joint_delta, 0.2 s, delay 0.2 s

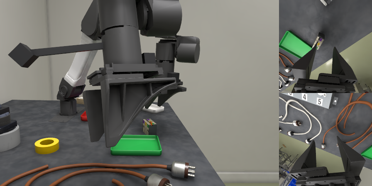R joints 25 11 88 78 107 -10, 348 -228 148, 17 -24 -96, -54 79 -29, 66. L joints 23 30 74 77 91 -25, 401 181 90, -1 2 -100, 74 67 0, 50. Camera 426 -495 264, -10 97 -20, 99 11 3

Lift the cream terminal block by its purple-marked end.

R598465530497565473500 L569522482487500405500
